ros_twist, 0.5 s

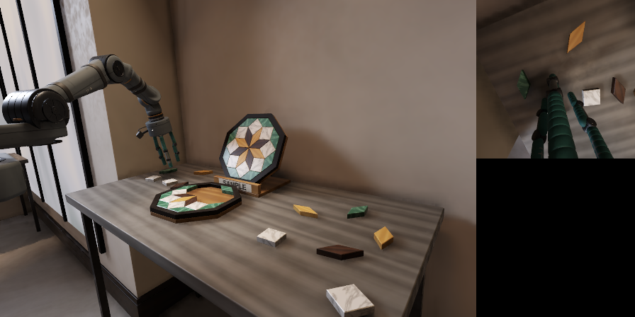R 706 211 72, 22 1 -98, 39 -92 8, 56. Base. Camera 76 -834 317, 70 68 -21, 69 -72 -6

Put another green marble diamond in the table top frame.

twist: {linear: {x: 0.076, y: 0.153, z: -0.021}, angular: {x: -0.06, y: -0.15, z: 0.24}}
gripper: {position: 0.056}
cmd_vel: {linear: {x: 0.000, y: 0.000}, angular: {z: 0.000}}
